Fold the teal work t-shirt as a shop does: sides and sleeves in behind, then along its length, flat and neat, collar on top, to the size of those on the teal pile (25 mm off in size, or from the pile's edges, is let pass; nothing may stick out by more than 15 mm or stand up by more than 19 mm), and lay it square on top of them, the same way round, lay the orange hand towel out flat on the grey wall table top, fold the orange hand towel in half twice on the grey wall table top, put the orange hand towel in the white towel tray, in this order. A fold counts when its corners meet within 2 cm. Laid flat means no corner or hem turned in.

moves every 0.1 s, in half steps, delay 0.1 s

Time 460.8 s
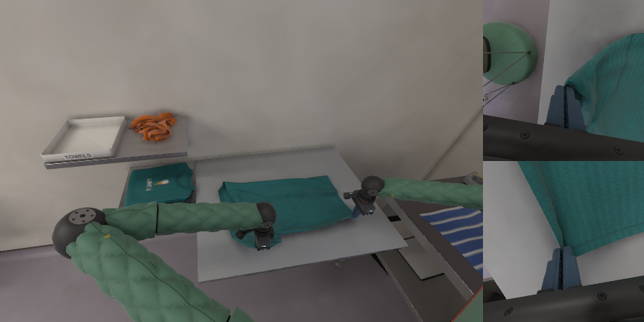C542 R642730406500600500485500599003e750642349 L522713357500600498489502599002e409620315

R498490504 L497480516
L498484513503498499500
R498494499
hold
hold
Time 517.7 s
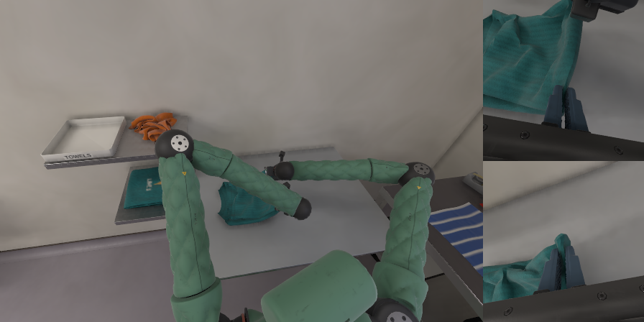C542 R542708462484570569599508515009e672651395 L549708412484570569599508515006e450603372

R500416500e493462492 L498416499499500497500e471472464
R498414499502500496500e493464492 L498416499502500496500e471476468
R498416499e493468492 L499416502502500496500e472480471
R501418503501500498500e493468492 L501416503e475484473
R505416504500500496500 L504416502501500498500e479484475
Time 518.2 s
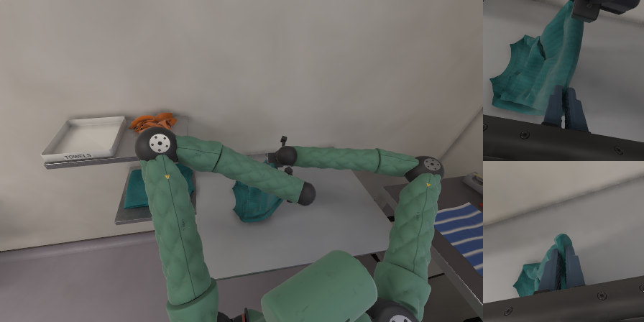C542 R542687463485570570599506515009e671639391 L549687413486571569599505515006e443594361

R507414503 L505418503502500496500e483486479
R508416502 L507416503e487486481
R512416503501502498500 L510416502499500497500e492488483
R514418504502502496500 L514418504499500497500e496488485
R515414505502500496500 L515416505502500496500e500488487
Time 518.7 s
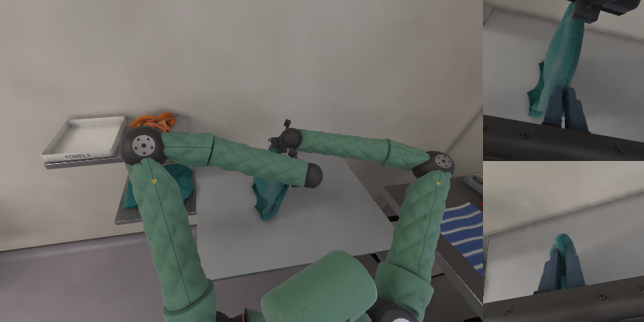C542 R545666464488571569599503514009e671630387 L552665414487571569599503515006e440589354

R515420505502500496500 L514420504e502490490
R514428504 L514428504502500496500e503492493
R510442502501500498500 L512442503e505496498
R508454502 L507456503e506500501
R506468501501500498500 L504466502e505502504
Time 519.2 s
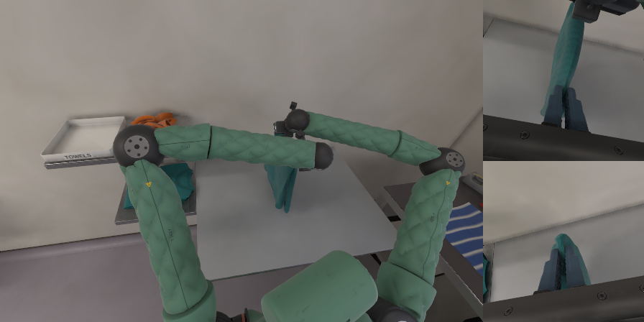C542 R549648466489571570599501515009e672625383 L556648416489571570599500515006e441585350

R502480501 L503480499e504504506
Le503504508
hold
hold
L497498496
